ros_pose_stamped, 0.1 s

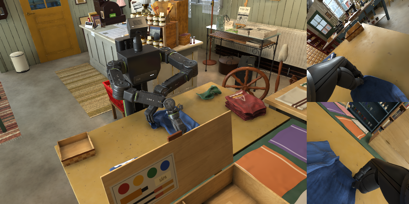R 677 -89 27, 0 0 -100, 100 0 0, 0, tips 12 31 104, 18 41 105, 4 42 106, -10 38 103, -23 39 92. L 453 -168 44, 0 0 -100, -17 99 0, 0, tips 12 -33 104, 19 -42 105, 3 -40 106, -10 -38 102, -23 -40 92. Base. Camera 1507 -702 888, -75 41 -52, 51 85 -8
right_pose: {position: {x: 0.6767, y: -0.0889, z: 0.0267}, orientation: {x: 0.707, y: 0.707, z: -0.001, w: 0.002}}
right_gripper: {position: 0.0000}
right_thumb: {thumb_x: 0.0123, thumb_y: 0.0305, thumb_z: 0.1042}
right_index: {index_x: 0.0181, index_y: 0.0412, index_z: 0.1052}
right_middle: {middle_x: 0.0040, middle_y: 0.0423, middle_z: 0.1056}
right_ring: {ring_x: -0.0104, ring_y: 0.0385, ring_z: 0.1026}
right_little: {little_x: -0.0233, little_y: 0.0395, little_z: 0.0918}
left_pose: {position: {x: 0.4527, y: -0.1679, z: 0.0441}, orientation: {x: -0.084, y: 0.996, z: -0.001, w: 0.001}}
left_gripper: {position: 0.0000}
left_thumb: {thumb_x: 0.0123, thumb_y: -0.0332, thumb_z: 0.1042}
left_index: {index_x: 0.0186, index_y: -0.0418, index_z: 0.1054}
left_middle: {middle_x: 0.0032, middle_y: -0.0400, middle_z: 0.1061}
left_ring: {ring_x: -0.0104, ring_y: -0.0381, ring_z: 0.1017}
left_little: {little_x: -0.0235, little_y: -0.0400, little_z: 0.0919}
base: {forward: 0.0000, left: 0.0000, turn_left: 0.000}

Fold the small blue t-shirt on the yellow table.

right_pose: {position: {x: 0.6768, y: -0.0854, z: 0.0357}, orientation: {x: 0.707, y: 0.707, z: -0.001, w: 0.002}}
right_thumb: {thumb_x: 0.0185, thumb_y: 0.0702, thumb_z: 0.0789}
right_index: {index_x: 0.0136, index_y: 0.0171, index_z: 0.0912}
right_middle: {middle_x: 0.0042, middle_y: 0.0296, middle_z: 0.0980}
right_ring: {ring_x: -0.0104, ring_y: 0.0384, ring_z: 0.1026}
right_little: {little_x: -0.0232, little_y: 0.0395, little_z: 0.0918}
left_pose: {position: {x: 0.4532, y: -0.1579, z: 0.0634}, orientation: {x: -0.084, y: 0.996, z: -0.007, w: 0.002}}
left_thumb: {thumb_x: 0.0187, thumb_y: -0.0715, thumb_z: 0.0790}
left_index: {index_x: 0.0143, index_y: -0.0182, index_z: 0.0915}
left_middle: {middle_x: 0.0051, middle_y: -0.0265, middle_z: 0.0978}
left_ring: {ring_x: -0.0104, ring_y: -0.0380, ring_z: 0.1017}
left_little: {little_x: -0.0234, little_y: -0.0405, little_z: 0.0918}
base: {forward: -0.0002, left: 0.0002, turn_left: 0.000}
